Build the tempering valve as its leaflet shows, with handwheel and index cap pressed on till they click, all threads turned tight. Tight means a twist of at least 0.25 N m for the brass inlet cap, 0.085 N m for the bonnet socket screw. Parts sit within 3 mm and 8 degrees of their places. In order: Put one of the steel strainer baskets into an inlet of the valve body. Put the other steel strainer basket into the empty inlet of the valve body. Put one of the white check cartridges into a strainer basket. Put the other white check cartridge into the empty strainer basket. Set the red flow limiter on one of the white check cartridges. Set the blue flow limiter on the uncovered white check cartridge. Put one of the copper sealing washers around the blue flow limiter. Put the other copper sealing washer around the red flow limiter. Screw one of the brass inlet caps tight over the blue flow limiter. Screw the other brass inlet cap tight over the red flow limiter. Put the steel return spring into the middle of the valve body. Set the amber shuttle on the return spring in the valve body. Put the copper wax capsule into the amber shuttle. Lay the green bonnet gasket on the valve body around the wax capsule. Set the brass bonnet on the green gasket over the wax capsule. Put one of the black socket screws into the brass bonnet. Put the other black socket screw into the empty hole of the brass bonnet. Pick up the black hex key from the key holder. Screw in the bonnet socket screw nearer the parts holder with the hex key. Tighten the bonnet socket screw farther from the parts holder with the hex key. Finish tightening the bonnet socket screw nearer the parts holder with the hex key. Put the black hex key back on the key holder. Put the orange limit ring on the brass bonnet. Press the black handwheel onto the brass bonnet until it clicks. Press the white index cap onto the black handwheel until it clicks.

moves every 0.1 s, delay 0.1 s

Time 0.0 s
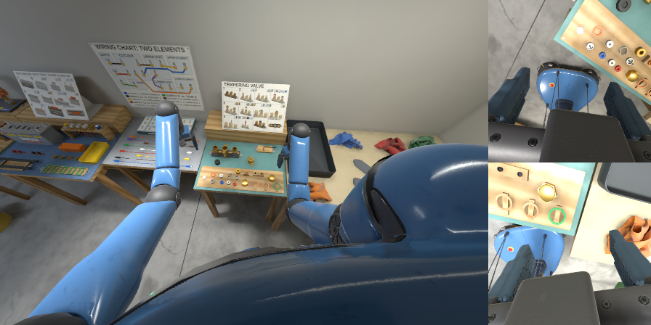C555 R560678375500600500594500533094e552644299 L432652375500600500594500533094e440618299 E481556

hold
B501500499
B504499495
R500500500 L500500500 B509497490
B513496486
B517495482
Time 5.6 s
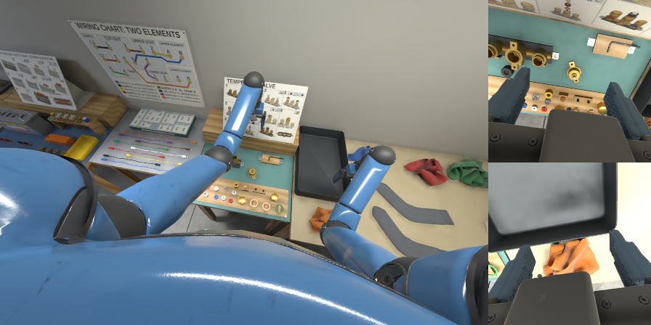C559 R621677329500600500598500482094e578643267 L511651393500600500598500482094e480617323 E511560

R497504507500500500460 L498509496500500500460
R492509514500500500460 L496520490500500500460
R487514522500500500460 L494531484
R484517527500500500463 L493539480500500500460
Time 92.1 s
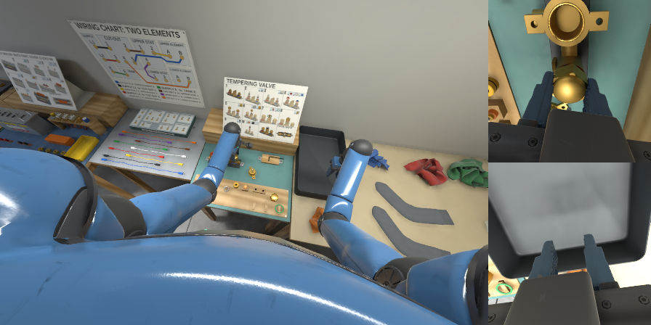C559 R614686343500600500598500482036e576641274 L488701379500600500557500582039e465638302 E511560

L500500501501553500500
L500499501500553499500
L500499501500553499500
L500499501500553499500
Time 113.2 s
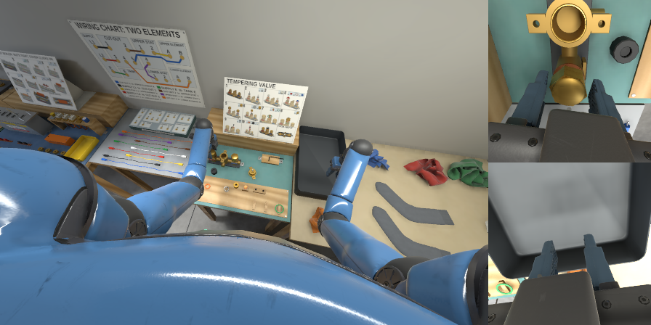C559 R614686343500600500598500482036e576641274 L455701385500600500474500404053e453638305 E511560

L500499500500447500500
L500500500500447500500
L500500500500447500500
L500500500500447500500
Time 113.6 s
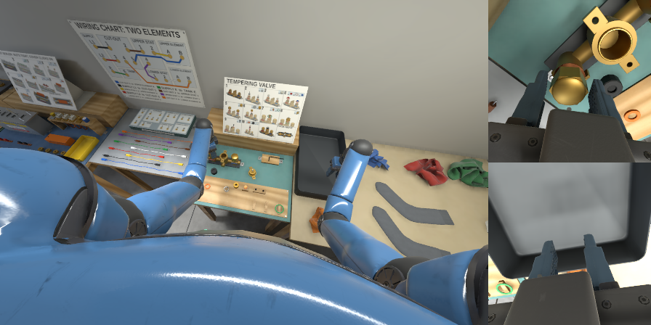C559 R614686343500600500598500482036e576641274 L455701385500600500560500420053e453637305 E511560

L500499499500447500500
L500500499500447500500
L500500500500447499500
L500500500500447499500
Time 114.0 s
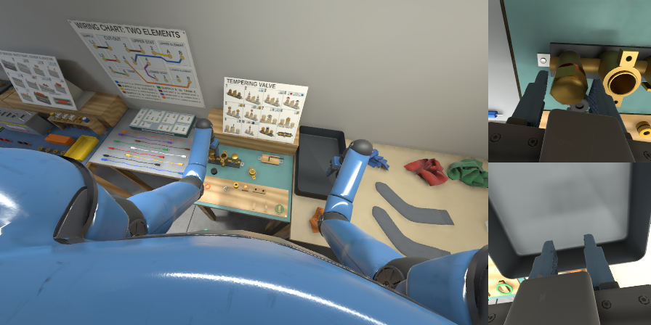C559 R614686343500600500598500482036e576641274 L455701384500600500597500478053e453638305 E511560

L500499500500447500500
L500500500500447500500
L500500500500447500500
L500500499500447500500
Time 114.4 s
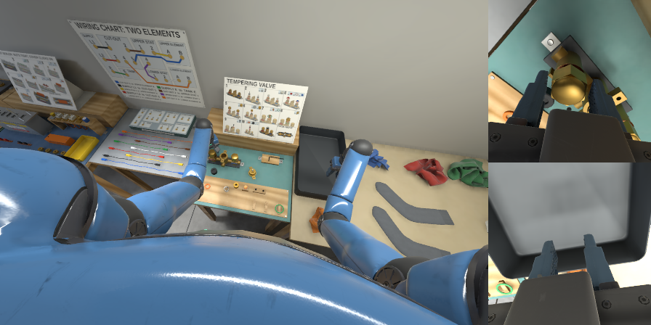C559 R614686343500600500598500482036e576641274 L455701385500600500584500555053e453638305 E511560

L500499499500447500500
L500499500500447500500
L500500500500447500500
L500500500500448500500
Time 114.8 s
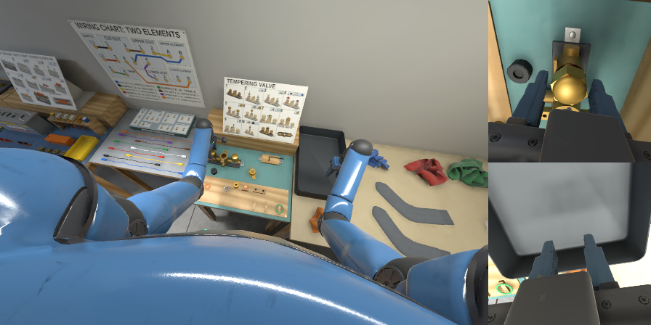C559 R614686343500600500598500482036e576641274 L455701385500600500518500598053e453638305 E511560

L500500500500448500500
L500499500500447500500
L500499500500447500500
L500500500500447500500
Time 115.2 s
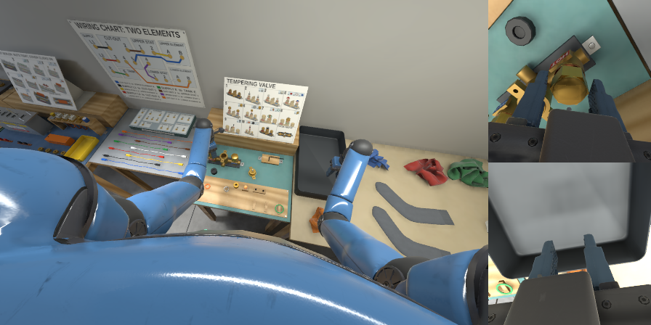C559 R614686343500600500598500482036e576641274 L455701385500600500434500575053e453637305 E511560

L500500500500459500500
L500500499501480500500
hold
L500500500500500500500
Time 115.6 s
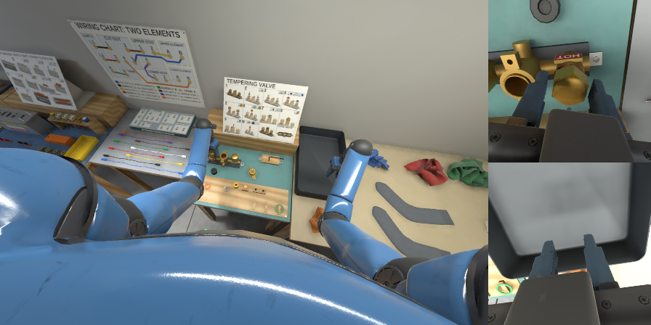C559 R614686343500600500598500482036e576641274 L455701384500600500411500545053e453638305 E511560

L500499500500501500478
hold
hold
hold
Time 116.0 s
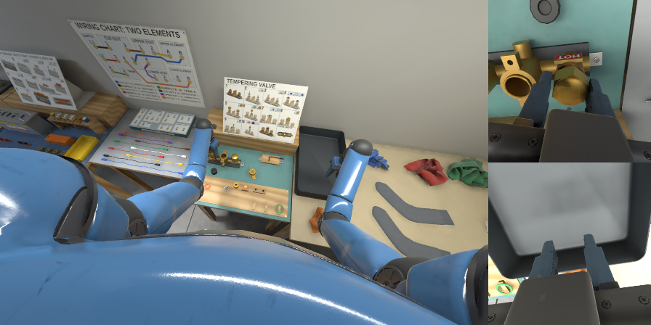C559 R614686343500600500598500482036e576641274 L454701385500600501411500546039e453638304 E511560

hold
hold
L501500500499512500500
L501500500499533500500
L501500500500548500500
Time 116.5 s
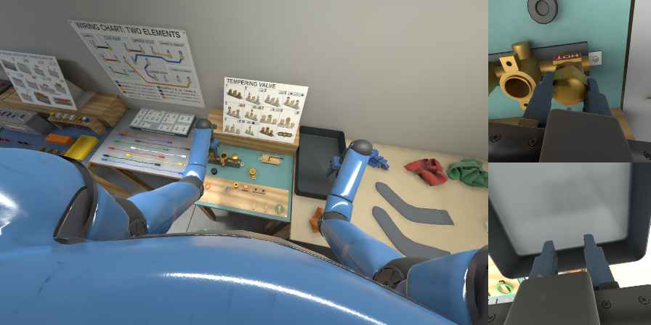C559 R614686343500600500598500482036e576641274 L455701385500600501415500552039e453638305 E511560

L501500500500553500500
L501500500500554500500
L501500500500554500500
L501499499500553500500
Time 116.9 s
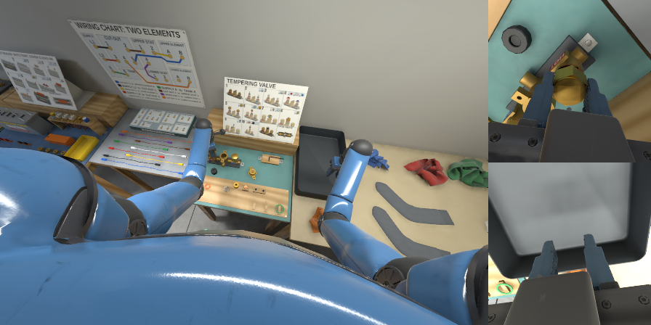C559 R614686343500600500598500482036e576641274 L455701385500600501474500596039e453638305 E511560

L501499499500554501500
L501499499500554501500
L501499499500554501500
L501499499500554501500
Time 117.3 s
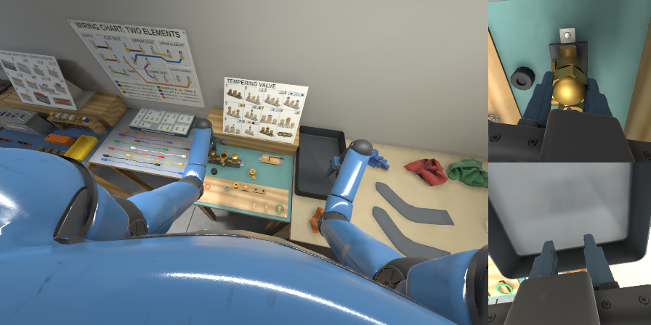C559 R614686343500600500598500482036e577641273 L455701384501600500560500580039e453638304 E511560

L501499499500553501500
L501499499500554501500
L501499499501554500500
L501499499501554500500
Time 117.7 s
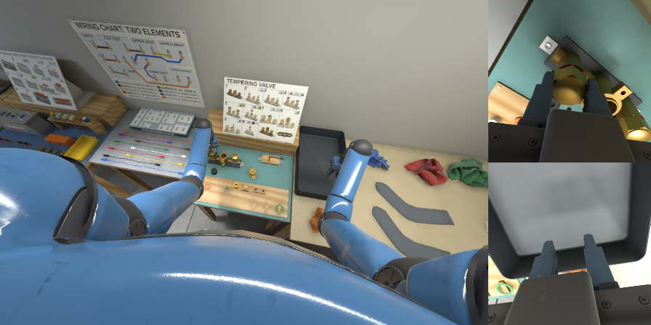C559 R614686343500600500598500482036e577641273 L455701384500600500597500523039e453637305 E511560

L501499499501554500500
L501499499501553500500
L501499499501554500500
L500499499501554500500
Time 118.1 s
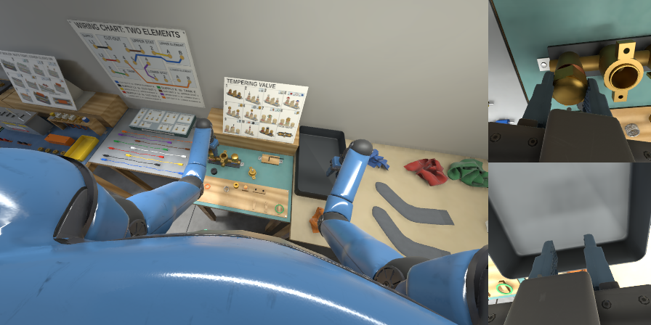C559 R614686343500600500598500482036e576641273 L455701384500600500584500446039e453637305 E511560

L500499499501554500500
L500499499501553500500
L500499499501553500500
L500499499501554500500
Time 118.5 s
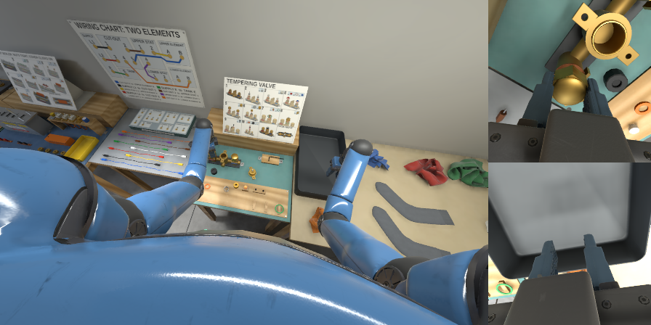C559 R614686343500600500598500482036e576641273 L454701384500600500519500402039e453637305 E511560

L500499500500553500500
L500499500500553500500
L500499500500553499500
L500499500500541499500
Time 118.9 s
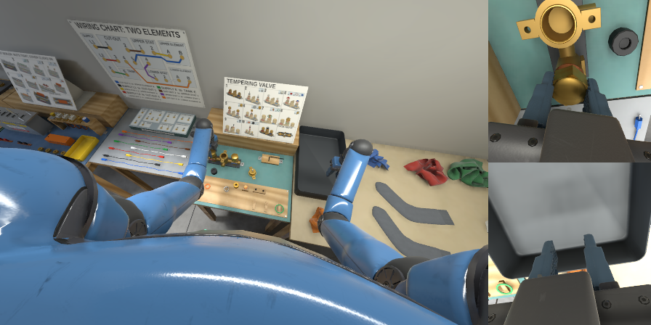C559 R614686343500600500598500482036e576641274 L455701385500600500434500425039e453637305 E511560

L500498500500520499500
hold
hold
L500498500500500499513
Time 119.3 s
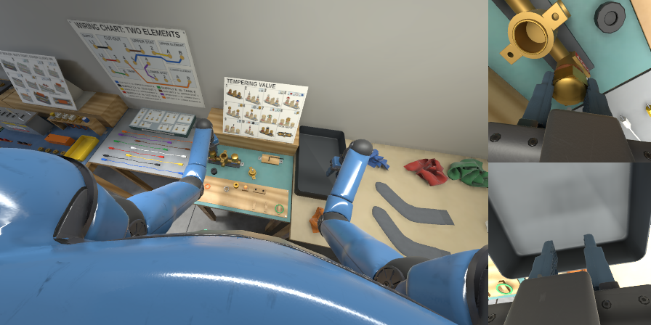C559 R614686343500600500598500482036e576641274 L454701384500600500416500446039e453638304 E511560

hold
hold
hold
L500501499500496500500
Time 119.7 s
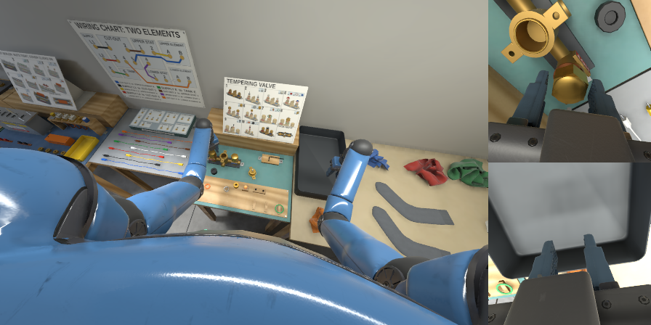C559 R614686343500600500598500482036e576641274 L454701385500600500416500446052e453637305 E511560

L501501499500478500500
L501500499500458500500
L500499500500449500500
L500500500500447500500
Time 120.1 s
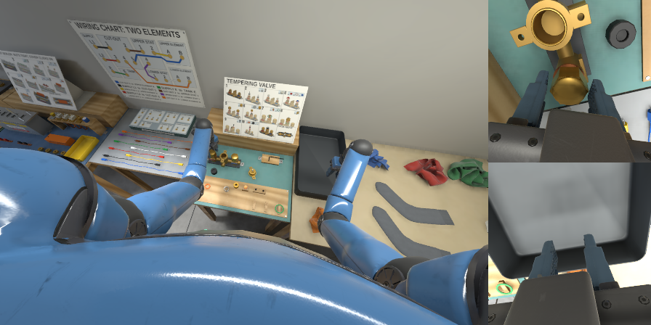C559 R614686343500600500598500482036e576641274 L455701385500600500455500411052e453638305 E511560

L500500500500447500500
L500500500500447500500
L500499500500447500500
L500499500500447500500
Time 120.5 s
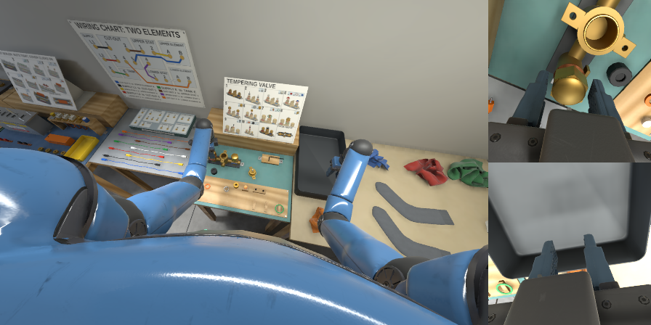C559 R614686343500600500598500482036e576641274 L455701385500600500533500406052e453638305 E511560

L500500499500447500500
L500500499500447499500
L500500500500447499500
L499499500500447500500
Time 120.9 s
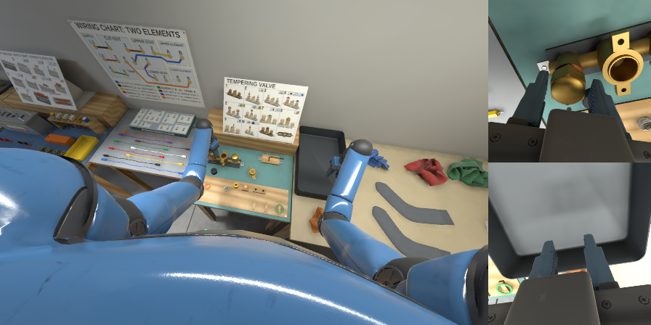C559 R614686343500600500598500482036e576641274 L455701385500600500586500450052e453638305 E511560

L500499500500447500500
L500500500500447500500
L500500500500447500500
L500499500500447500500
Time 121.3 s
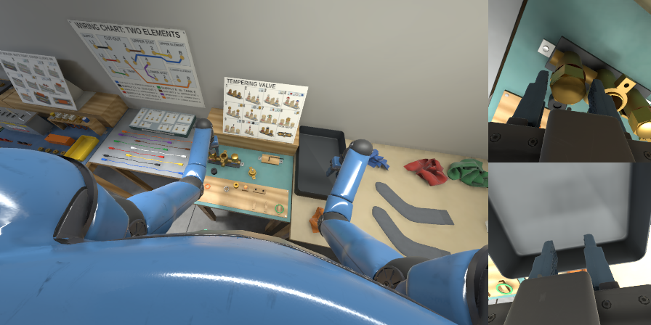C559 R614686343500600500598500482036e576641274 L455701385500600500593500537052e453638305 E511560

L500499500500447500500
L500500500500447500500
L500500499500447500500
L500500499500447500500
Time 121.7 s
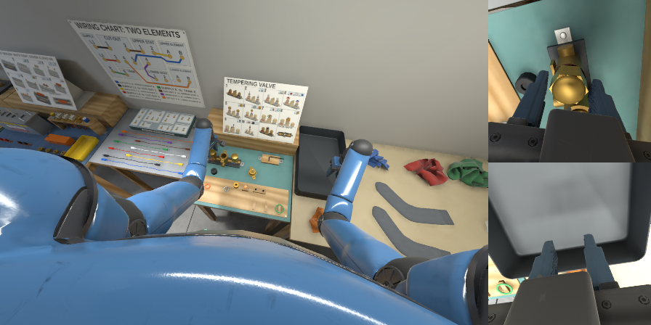C559 R614686343500600500598500482036e576641274 L455701385500600500538500593052e453637305 E511560

L500500500500447500500
L500499500500447500500
L500499500501447500500
L500500500501447500500
